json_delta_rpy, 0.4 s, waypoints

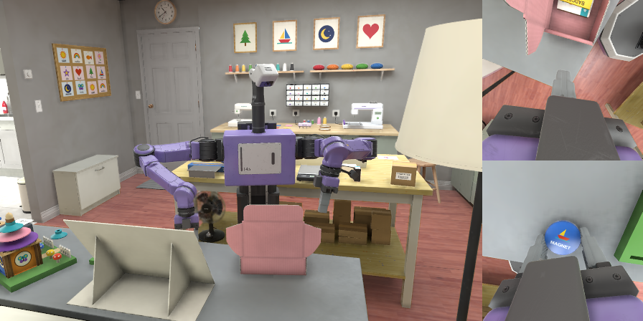R 421 -308 795, 19 2 -98, 11 -99 0, 56. L 569 192 999, 3 -16 -99, -100 1 -3, 0. Base. Camera 1699 -87 1465, -97 0 -25, 1 100 -2

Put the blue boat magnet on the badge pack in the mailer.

{"right": {"position": {"x": 0.2, "y": 0.0, "z": 44.2}, "rotation": {"roll": 0.0, "pitch": 0.0, "yaw": -0.1}, "grip": 0.50}, "left": {"position": {"x": 0.0, "y": 0.2, "z": 0.0}}}
